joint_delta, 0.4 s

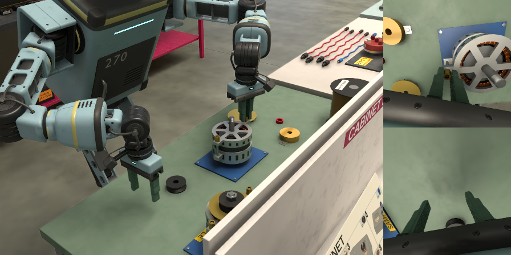R joints 94 56 -78 102 77 -86 -46, 496 -318 62, 0 0 -100, -100 -1 0, 68. L joints 114 21 -94 85 -91 85 -135, 543 84 123, -1 0 -100, -32 -95 0, 13. Torso joints 409. Base. Camera 1195 -890 784, -58 64 -51, 76 65 -5

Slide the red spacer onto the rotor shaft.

L501501501502500499498533 B500500500
